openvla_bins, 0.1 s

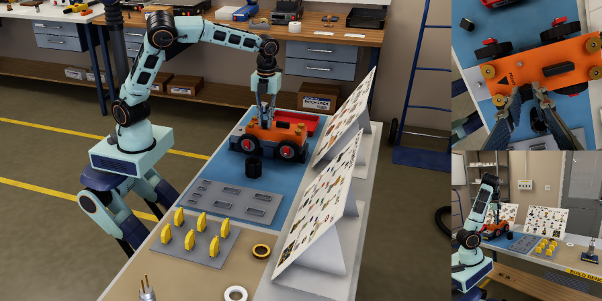R 145 -109 1540, 3 86 51, 93 17 -33, 21. Base. Camera 848, -3 -86 -51

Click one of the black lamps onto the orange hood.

128 128 128 128 128 128 0 128 128 128
